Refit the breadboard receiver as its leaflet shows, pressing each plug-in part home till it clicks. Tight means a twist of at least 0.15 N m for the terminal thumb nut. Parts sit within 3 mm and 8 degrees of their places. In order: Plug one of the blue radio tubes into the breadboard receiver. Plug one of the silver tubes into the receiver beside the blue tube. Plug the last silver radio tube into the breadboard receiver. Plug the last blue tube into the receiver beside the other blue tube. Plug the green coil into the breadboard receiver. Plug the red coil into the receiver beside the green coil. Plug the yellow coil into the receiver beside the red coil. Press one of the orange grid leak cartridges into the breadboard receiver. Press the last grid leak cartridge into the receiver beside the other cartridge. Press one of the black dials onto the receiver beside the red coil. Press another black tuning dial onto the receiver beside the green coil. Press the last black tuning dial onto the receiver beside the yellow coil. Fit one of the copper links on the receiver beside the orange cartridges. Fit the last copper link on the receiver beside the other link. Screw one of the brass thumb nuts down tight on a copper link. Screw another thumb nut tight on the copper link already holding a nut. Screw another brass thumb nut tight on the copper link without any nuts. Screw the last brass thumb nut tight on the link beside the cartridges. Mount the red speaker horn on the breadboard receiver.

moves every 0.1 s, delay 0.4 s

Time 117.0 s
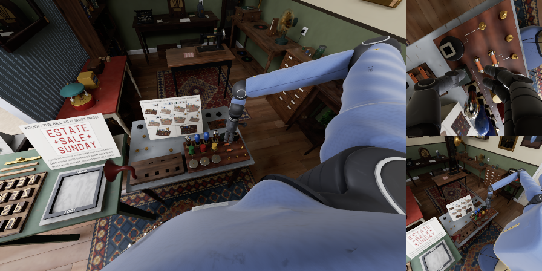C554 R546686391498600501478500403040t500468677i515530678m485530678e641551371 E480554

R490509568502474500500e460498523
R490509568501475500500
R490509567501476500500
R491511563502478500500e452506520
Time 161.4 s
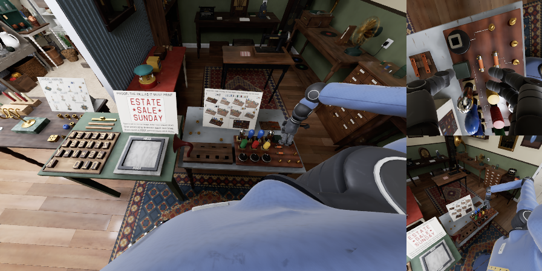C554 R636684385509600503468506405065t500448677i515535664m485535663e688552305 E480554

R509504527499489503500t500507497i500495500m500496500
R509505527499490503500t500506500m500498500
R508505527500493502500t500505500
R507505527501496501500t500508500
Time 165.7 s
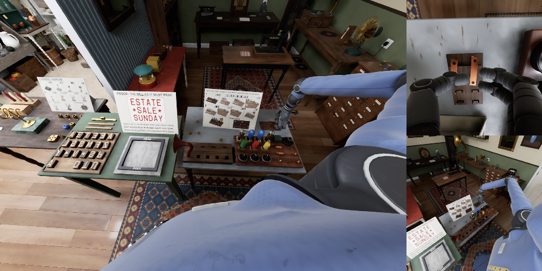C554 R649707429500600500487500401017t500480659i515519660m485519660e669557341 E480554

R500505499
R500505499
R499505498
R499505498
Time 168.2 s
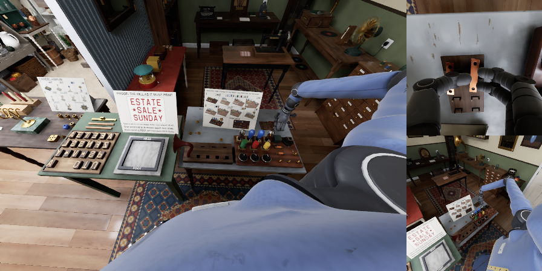C554 R649713429500600500487500401009t500483659i515515660m485515660e667558344 E480554

R499486495
R497479486
R495473473
R493463462500499500500
R493458454500498500500
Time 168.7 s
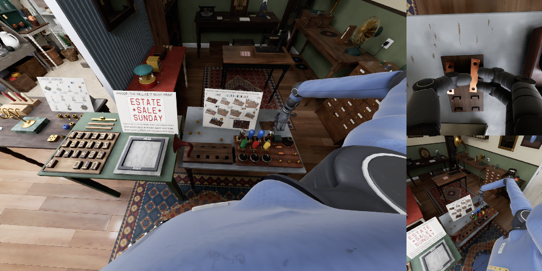C554 R649711429500600500487500401009t500484658i515515660m485515660e667558344 E480554

R493462446499497500500
R491470441499497501500
R491482437499497501500
R490491434e518500448
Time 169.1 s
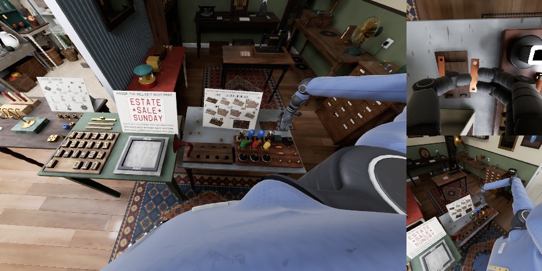C554 R647698417501600501488501401009t500484658i515515660m485515660e676554331 E480554

R490497432498498500500e515503451
R489500433499497501500e513502450
R489503436499497501500e510501454
R490506440e508499458
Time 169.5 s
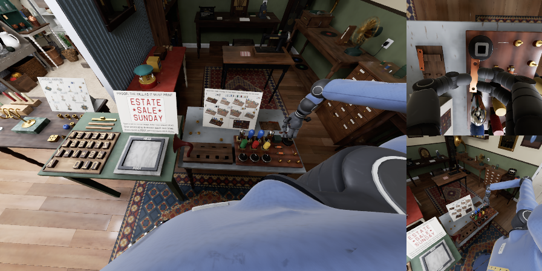C554 R644687392500600501492501400009t500484658i515515660m485515660e687552308 E480554

R492510451499499500500e506498468
R494513462499499500500e503498479
R496518477
R497521489500499501500
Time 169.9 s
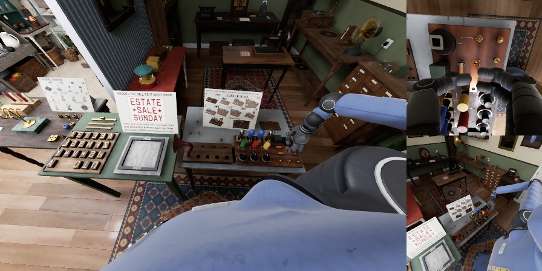C554 R640687365500600501496501400009t500484658i515515660m485515660e693552287 E480554

R498518496
R499512498
R500506499
R500503499
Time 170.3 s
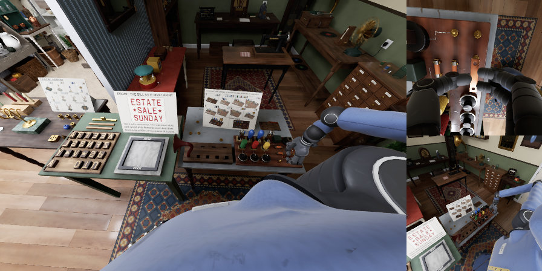C554 R638694352501600500497500400009t500484658i515515660m485515660e695552278 E480554

hold
hold
hold
hold
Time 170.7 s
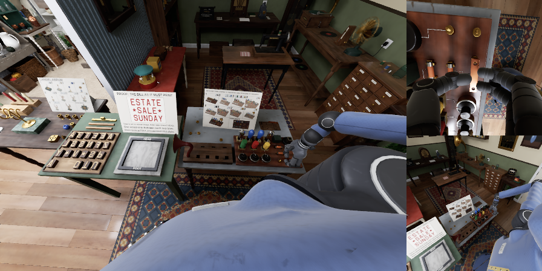C554 R638699351500600500497500400009t500484658i515515660m485515660e694552280 E480554

hold
R499501500
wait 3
R499501499
R499503499500501499500
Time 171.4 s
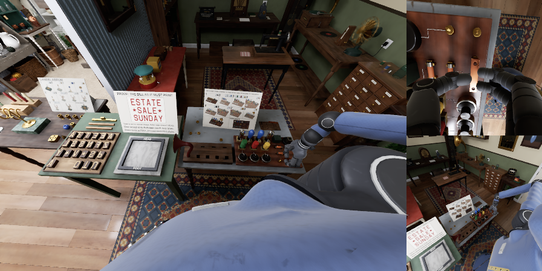C554 R638699351500600500497500400009t500484658i515515660m485515660e694552281 E480554

R499505500
R499505500
R499505499
R499505499
R499505499
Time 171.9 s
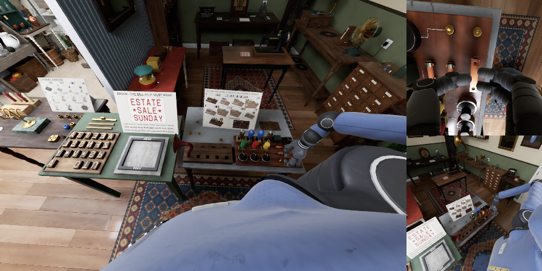C554 R638700351500600500497500400009t500484658i515515660m485515660e694552282 E480554

R500505498
R500505498
R499498499
hold
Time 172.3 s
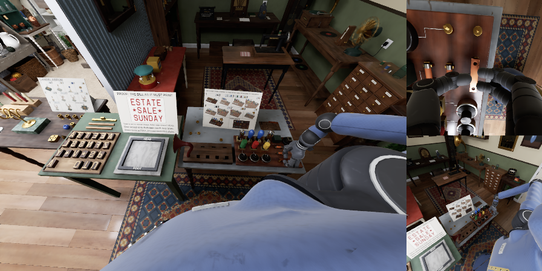C554 R638702352501600500496500400009t500484658i515515660m485515660e694552284 E480554

hold
hold
hold
hold
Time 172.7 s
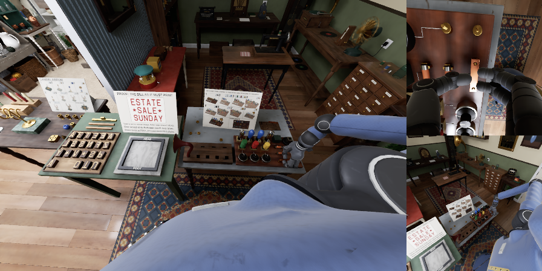C554 R638703351501600500496500400009t500484658i515515660m485515660e694552285 E480554

R500496499
R500492499
R499493499
R499496499
hold
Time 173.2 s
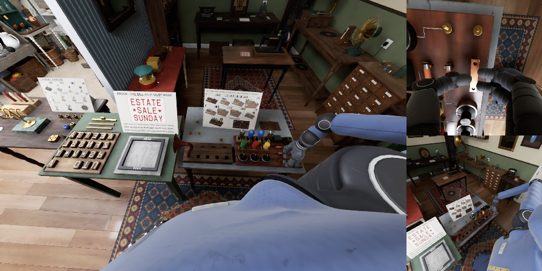C554 R638702351501600500496500400009t500484658i515515660m485515660e694552285 E480554

hold
hold
R500501498
R500503498500500501500
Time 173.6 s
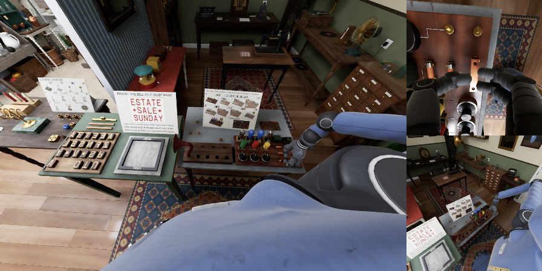C554 R638700352501600500496500400009t500484658i515515660m485515660e694551283 E480554

R500504498
R500505499
R499505499
R499505499
R499504499
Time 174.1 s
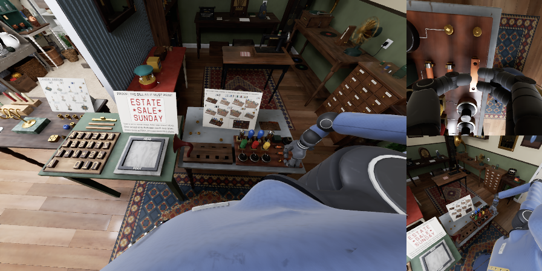C554 R638701351500600500496500400009t500484658i515515660m485515660e694551283 E480554

R500504499
R500505499e500497504
R500505499e499495507
R500505499e499496506
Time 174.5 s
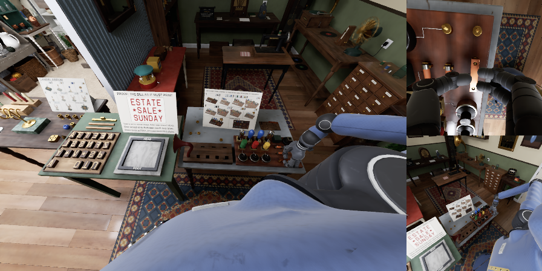C554 R638703351500600500496500400009t500484658i515515660m485515660e694551284 E480554

R499505499
R500505499
R500505499
R499503498
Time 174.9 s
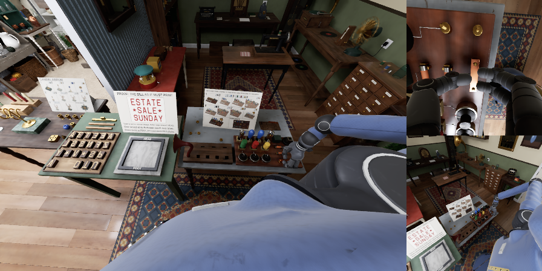C554 R638705351500600500496500400009t500484658i515515660m485515660e693550287 E480554

R499500499
hold
hold
hold
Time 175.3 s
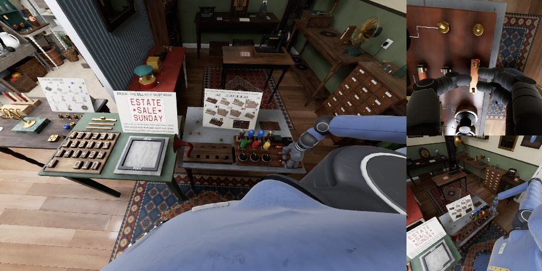C554 R638706351500600500496500400009t500484658i515515659m485515659e693550289 E480554

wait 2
R499499498m500498500
Rt500501500i500499500m500499500
R500498499t500499500i500501500m500501500
Rt500497500i500503500m500503500
R499498499t500496500i500504500m500504500
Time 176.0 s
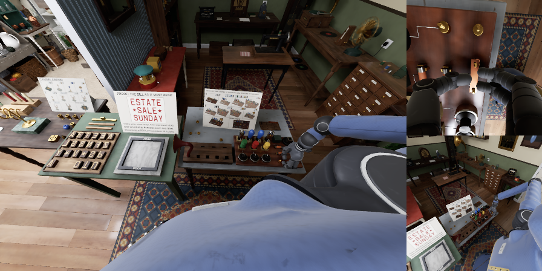C554 R638706351500600500496500400009t500484658i515515659m485515660e693550288 E480554

R499497499t500496500m500504500
R499488499
R500479501i500501500
R500475512i500501500
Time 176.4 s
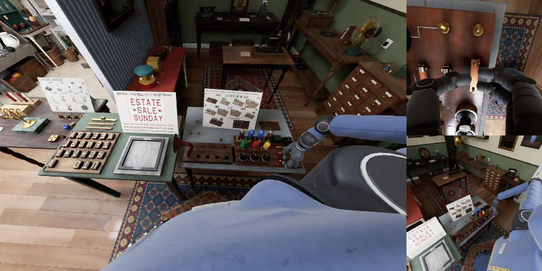C554 R638706351500600500496500400011t500483658i515516660m485516660e693550288 E480554

R500476527
R502480547500501500500e496504522
R505486562e492506537
R508491569499501500500e489506545
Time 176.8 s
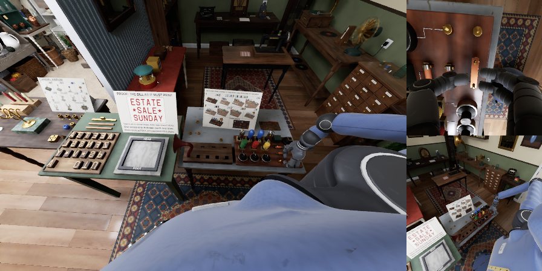C554 R638701352500600500496500400018t500479658i515519660m485520660e694549284 E480554

R511495570500502499500
R512498569500504499500
R512500567500504499500
R511503568501504499500
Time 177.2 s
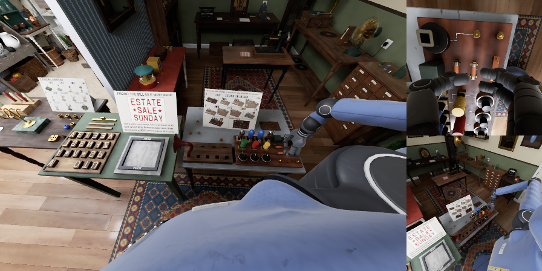C554 R640692370499600501495501400019t500479658i515520660m485520660e692550293 E480554

R508505568501503499500
R506507567501503498500e469505558
R505510564501503498500
R504513555
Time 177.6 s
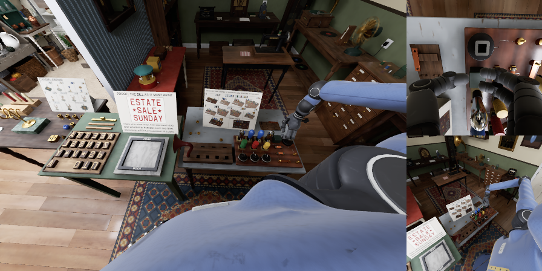C554 R644691399499600499491499400019t500479658i515520660m485520660e685552314 E480554

R503517542501502499500
R502521526
R501524511
R501521501
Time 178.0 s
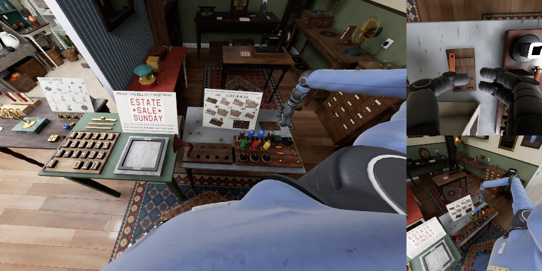C554 R647694428499600499486499401019t500479658i515520660m485520660e672554337 E480554

R501514499502500499500
R500507498
R499503498
hold
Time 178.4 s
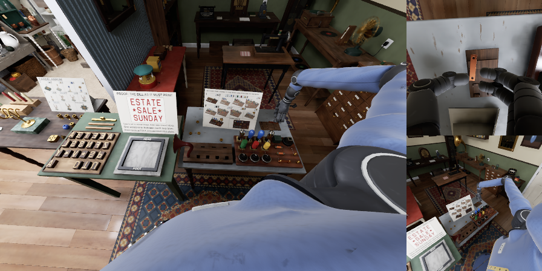C554 R648703441499600498484498401019t500479658i515520660m485520660e662559349 E480554

R500501498
hold
hold
hold
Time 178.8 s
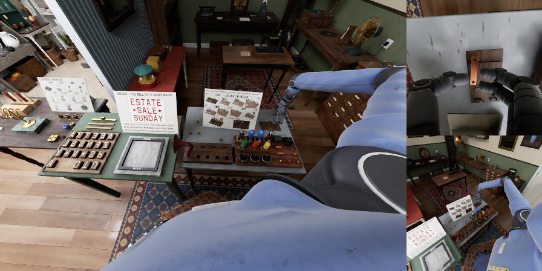C554 R648707441500600500484500401019t500479658i515520660m485520660e662560350 E480554

hold
hold
R499499498
hold
hold
R500499499
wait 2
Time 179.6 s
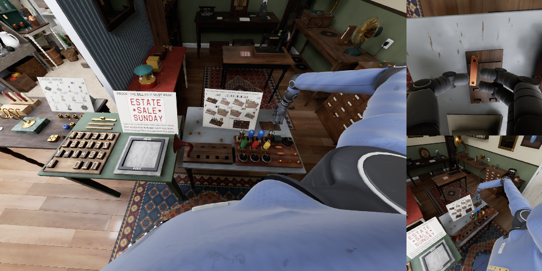C554 R648707441500600500485500401019t500479658i515520660m485520660e662560350 E480554

R500502498
R501504498
R501505498
R500505499
R499505499
R499505499
R499505499
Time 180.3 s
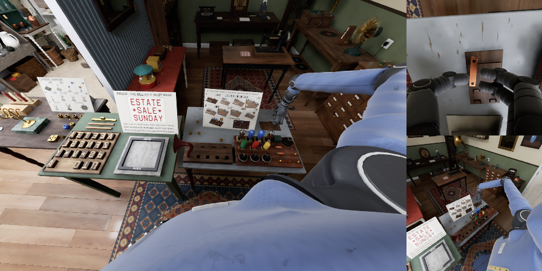C554 R649708441500600500484500401019t500479658i515520660m485520660e662561350 E480554

R499505499
R499505499e494501506
R500505499
R499504499
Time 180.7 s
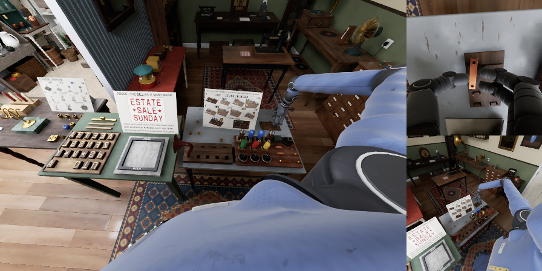C554 R649710441500600500484500401019t500479658i515520660m485520660e661562351 E480554

R500504498
hold
R500500499
hold
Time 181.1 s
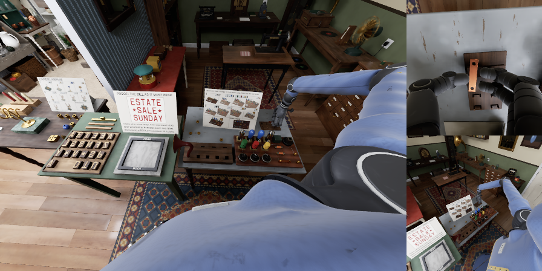C554 R649712441500600500485500401019t500479658i515520660m485520660e660562352 E480554

R499499499i500501501
Rt500499501
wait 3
Rt500505500i500495500m500495500
hold
R500501499t500505500i500495500
Rt500504500i500495500m500495500
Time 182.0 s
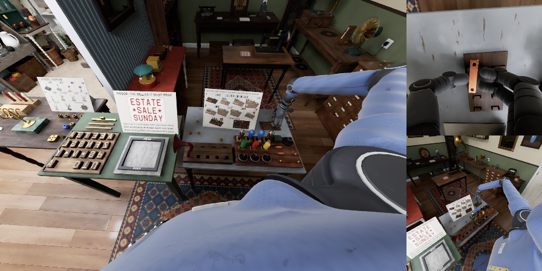C554 R649713441500600500484500401019t500478659i515520660m485520660e660562352 E480554

Rt500498500i500499500m500500501
Rt500500499m500499499
Rt500501498i500498498m500498498
Ri500499499
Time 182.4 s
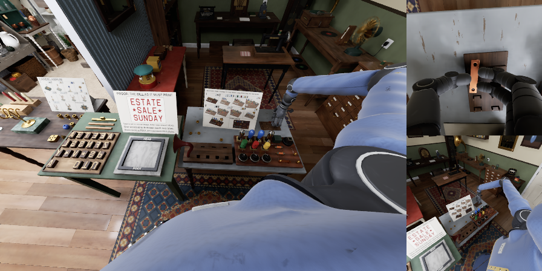C554 R649713441500600500484500401010t500483659i515516660m485515660e660562352 E480554

R499500498t500503499i500498499m500498499
Ri500498500
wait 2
R499493498
R499487494500498500500
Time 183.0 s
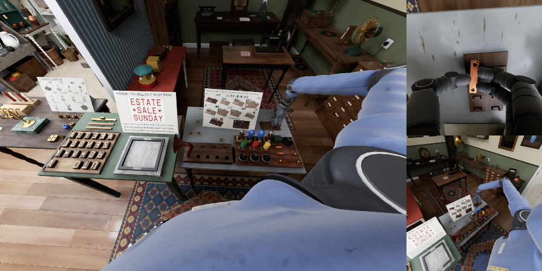C554 R649714441500600500484500401010t500483658i515515659m485514659e660562352 E480554

R500480481500491500500
R501476465500484500500t500503498i500497499m500497499
R505469451500476500500
R507464444499469501500
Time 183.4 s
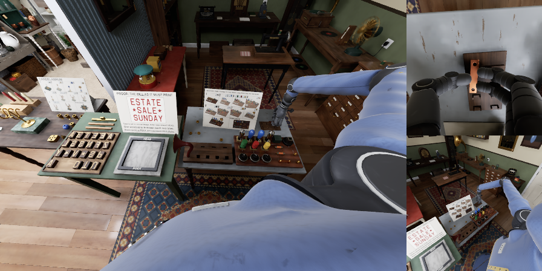C554 R649712441500600500485500401009t500483658i515515660m485515659e660562351 E480554

R510464442499464501500
R512467443499462501500
R513473442499462500500
R513478441499462500500
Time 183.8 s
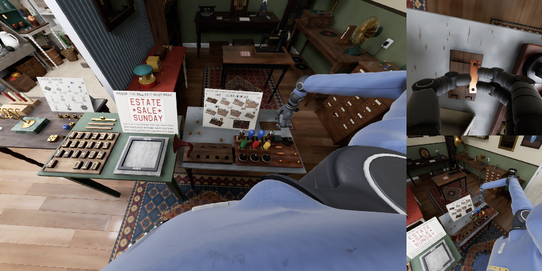C554 R650700425501600501513501401009t500483658i515514660m485514660e671556338 E480554

R511485438499463500500e519501441
R510491435498463501500
R507499434498463501500
R506505433499465500500e510496445
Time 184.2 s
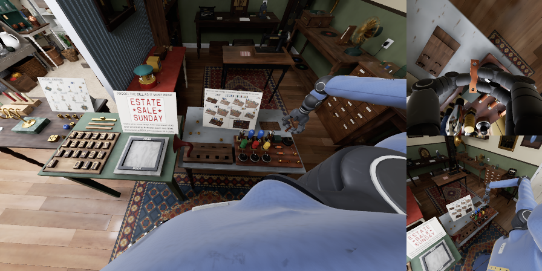C554 R655687402501600501563501422009t500483658i515514660m485514660e686552312 E480554

R503512442500471500500e506497456
R501519453499478501500e504497468
R500524471499485501500
R500526486500491500500
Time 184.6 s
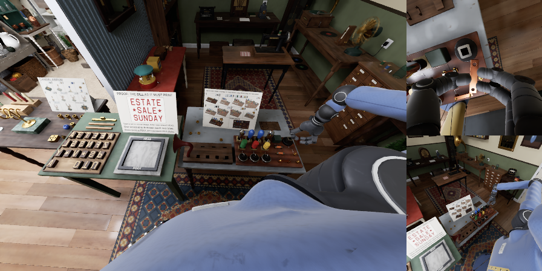C554 R660684375500600500594500466009t500483658i515514660m485514660e693551286 E480554

R500521495500496500500
R499514498
R499507499
R499503499
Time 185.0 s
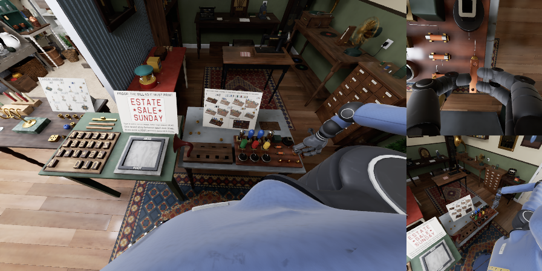C554 R661692359500600500600500495009t500483658i515514660m485514660e695550273 E480554

hold
hold
hold
hold
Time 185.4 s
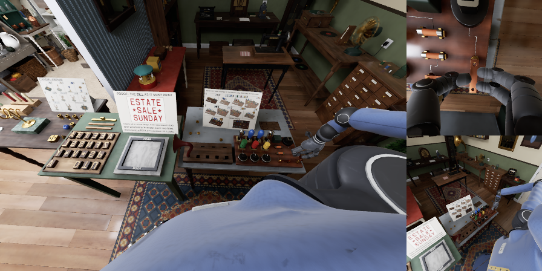C554 R661698358500600500600500497009t500483658i515514660m485514660e695549275 E480554

hold
R499501500
hold
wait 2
R499501499
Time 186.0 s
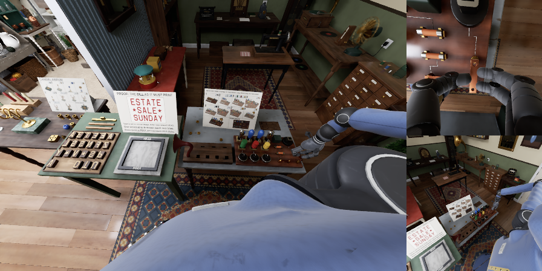C554 R661698358500600500600500497009t500483658i515514660m485514660e695549276 E480554

R499503500502501500500
R500504500502502500500
R500505499
R499506499e500504501
R499506499
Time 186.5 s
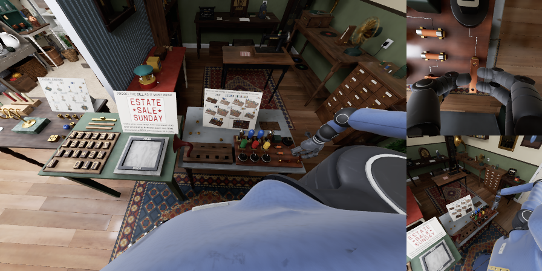C554 R661699358500600500600500497009t500483658i515514660m485514660e695549276 E480554

R499505499
R499505499
R499505499
R500506499e499497508
